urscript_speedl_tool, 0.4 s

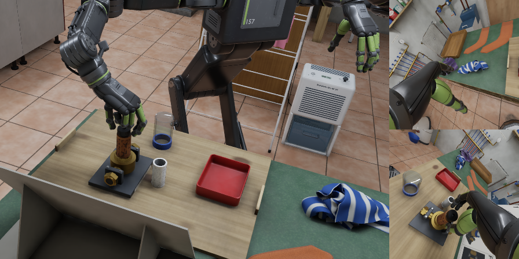R -103 608 844, 1 100 0, 98 -1 -19, 43, tips 15 18 124, 24 75 125, 6 76 125, -10 40 66, -21 39 60. L 455 414 989, 0 100 0, -43 0 90, 96, tips 15 12 123, 21 -106 124, 4 -106 125, -13 -107 122, -28 -104 102. Base. Camera 777, 7 57 82, 99 -12 0

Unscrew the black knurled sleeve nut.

speedl(in_tool([0.003, 0.005, -0.002, -0.02, 0.01, 1.75]), a=5) # right
rq_move(141) # right
set_thumb([0.000, 0.000, 0.000]) # right
set_index([0.000, 0.000, 0.000]) # right
set_middle([0.000, 0.000, 0.000]) # right
set_ring([0.000, 0.000, 0.000]) # right
set_little([0.000, 0.000, 0.000]) # right
speedl(in_tool([0.000, 0.001, -0.001, 0.00, 0.00, 0.00]), a=5) # left
rq_move(0) # left
set_thumb([0.000, 0.000, 0.000]) # left
set_index([0.000, 0.000, 0.000]) # left
set_middle([0.000, 0.000, 0.000]) # left
set_ring([0.000, 0.000, 0.000]) # left
set_little([0.000, 0.000, 0.000]) # left
set_base([0.000, 0.000, 0.000])
